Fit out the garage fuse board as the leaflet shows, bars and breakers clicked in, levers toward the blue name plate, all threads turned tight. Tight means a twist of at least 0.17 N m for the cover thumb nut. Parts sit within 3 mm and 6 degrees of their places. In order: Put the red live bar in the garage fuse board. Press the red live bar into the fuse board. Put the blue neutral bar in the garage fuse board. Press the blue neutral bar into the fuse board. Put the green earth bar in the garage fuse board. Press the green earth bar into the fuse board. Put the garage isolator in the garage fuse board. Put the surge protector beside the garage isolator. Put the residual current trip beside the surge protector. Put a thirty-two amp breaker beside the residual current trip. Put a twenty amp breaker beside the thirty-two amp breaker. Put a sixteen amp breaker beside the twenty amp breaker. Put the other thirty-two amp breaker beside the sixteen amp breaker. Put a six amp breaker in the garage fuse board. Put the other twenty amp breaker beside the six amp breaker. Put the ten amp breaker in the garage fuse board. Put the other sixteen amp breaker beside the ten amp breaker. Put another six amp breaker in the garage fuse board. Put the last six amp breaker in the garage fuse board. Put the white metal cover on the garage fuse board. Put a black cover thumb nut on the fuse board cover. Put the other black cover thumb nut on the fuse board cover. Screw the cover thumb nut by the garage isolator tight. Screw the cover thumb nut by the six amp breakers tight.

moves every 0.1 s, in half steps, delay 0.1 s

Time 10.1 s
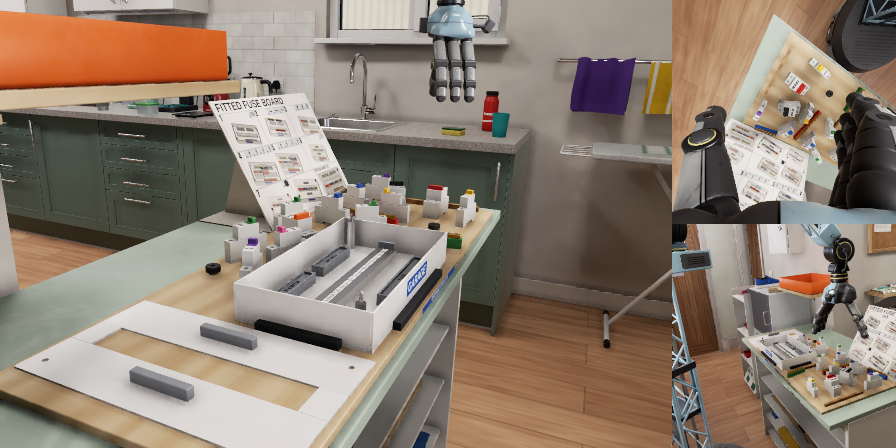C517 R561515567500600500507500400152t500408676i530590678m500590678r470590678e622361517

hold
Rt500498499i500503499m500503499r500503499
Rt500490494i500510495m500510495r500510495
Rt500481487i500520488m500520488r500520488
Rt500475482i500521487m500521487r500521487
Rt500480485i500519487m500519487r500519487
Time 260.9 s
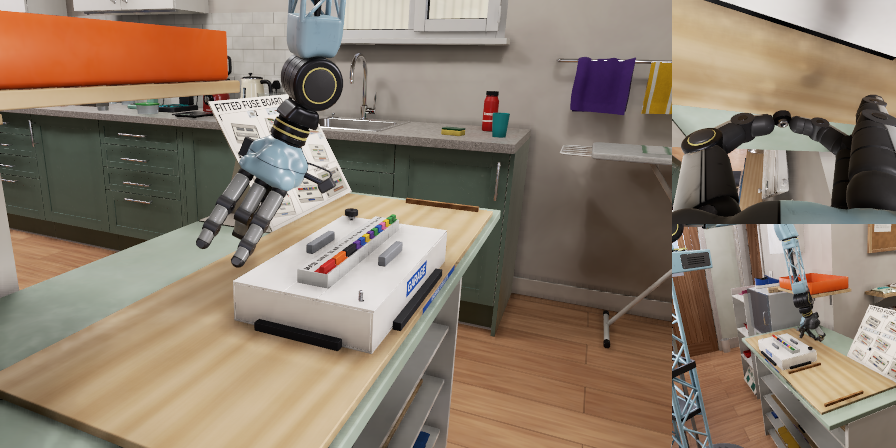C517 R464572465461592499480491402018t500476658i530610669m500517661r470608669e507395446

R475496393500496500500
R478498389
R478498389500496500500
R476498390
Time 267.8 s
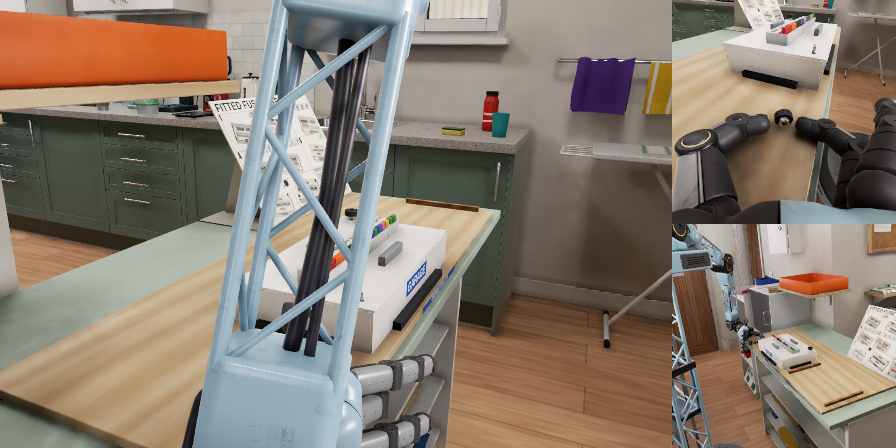C517 R497583377507531595600502493037t500468658i530621660m500528660r470620660e521454345

hold
hold
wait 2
R499494503497498502500
R500490504491494501500
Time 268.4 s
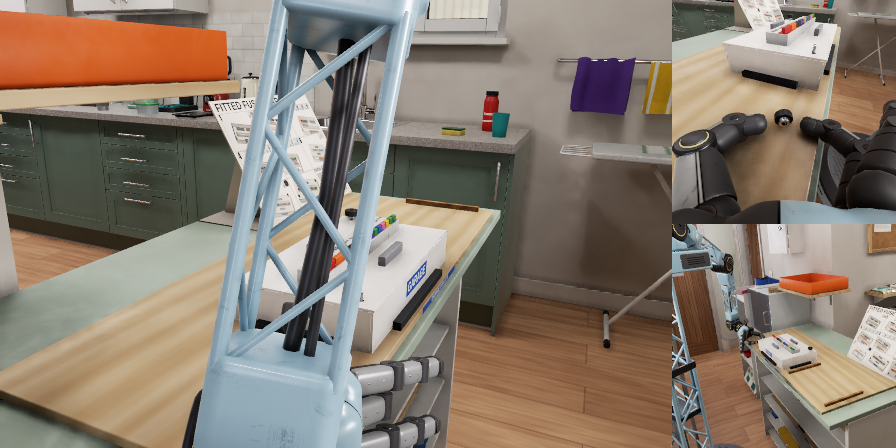C517 R497583377507531595600502493040t500467658i530625657m500530660r470624657e520453345

R500486507484492501500
R500488507477492500500
R500490507464494499500e452402537
R500492507451494497500e443384557
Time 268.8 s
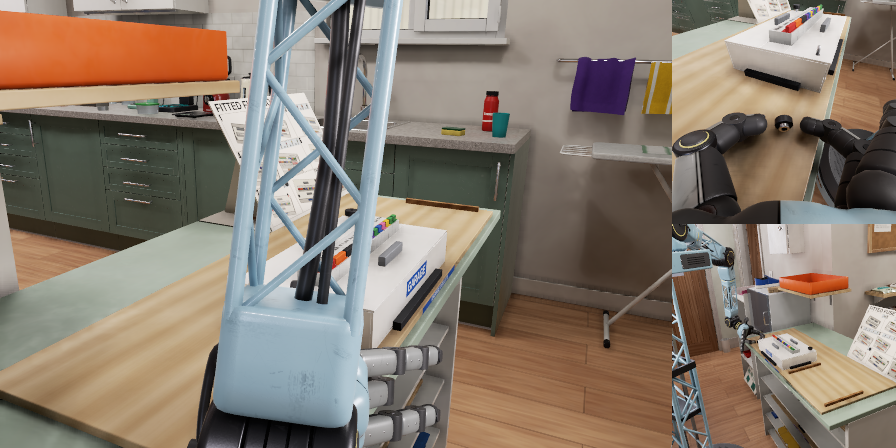C517 R497581379501542591600502498040t500467658i530624657m500530660r470624657e514439347

R498494508441494497500e442374574
R500496507437494497500
R500496504436496495500e452388608
R500498504435498494500
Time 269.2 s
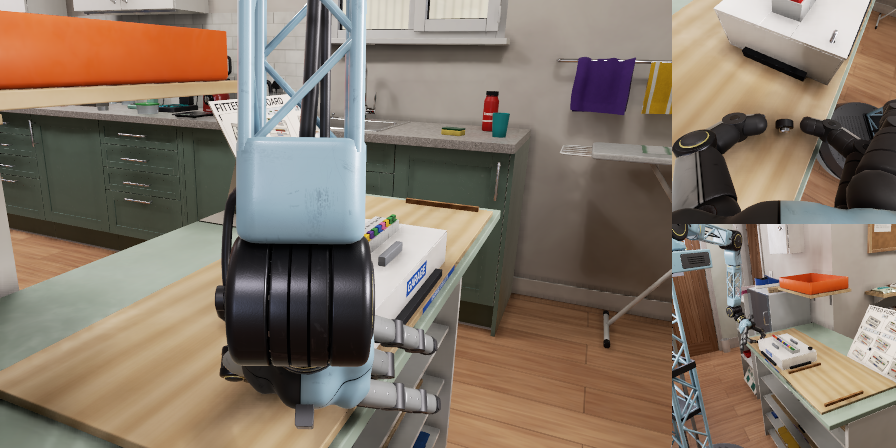C517 R497581379498574568600501502040t500467658i530624657m500530660r470624657e504415362

R500500507435498494500
R500500507435500494500
R502500503434500492500e481450651
R499500503434500492500
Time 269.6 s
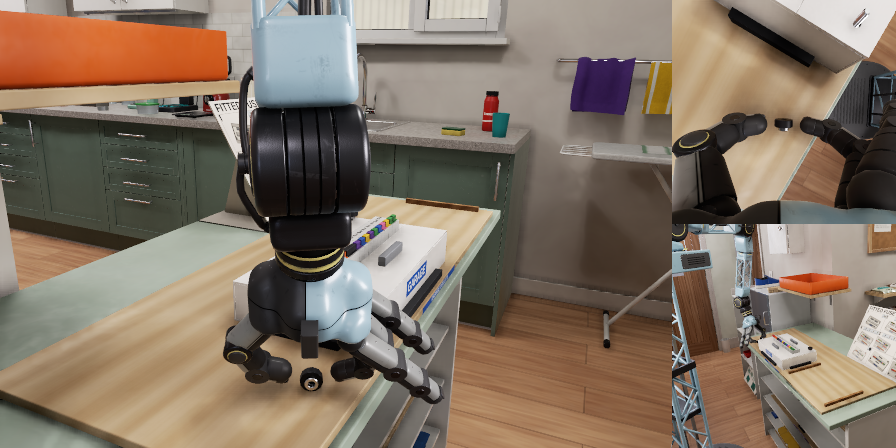C517 R498582379501595531600498503040t500467658i530624657m500530660r470624657e499402387

R499502506435500494500
R499504506440502495500
R498504504448502497500e503504581
R499504503456502497500e501506516
